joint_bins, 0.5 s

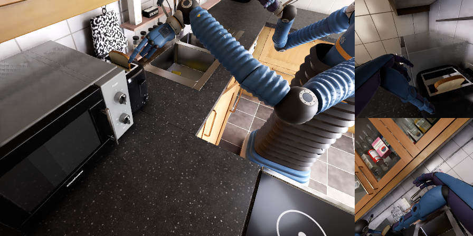R joints 35 30 -39 143 -18 -56 130, 567 -7 364, 52 84 14, 77 -54 33, 116, tips 15 -27 139, 23 111 142, 6 111 142, -11 111 137. L joints 73 56 -56 86 21 -94 116, 891 630 260, 60 15 -79, 5 -99 -15, 83, tips 15 26 139, 15 -110 142, 6 -34 81, -9 -31 70. Torso joints 404. Camera 504 1210 645, 23 -64 -73, -91 -40 6

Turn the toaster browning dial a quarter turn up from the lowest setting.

128 128 128 128 128 128 128 255 128 128 128 128 128 128 128 128 128 128 128 128 111 143 145 147 155 133 142 130 128 115 130 128 141 128 128 128 128 128 128 128 128
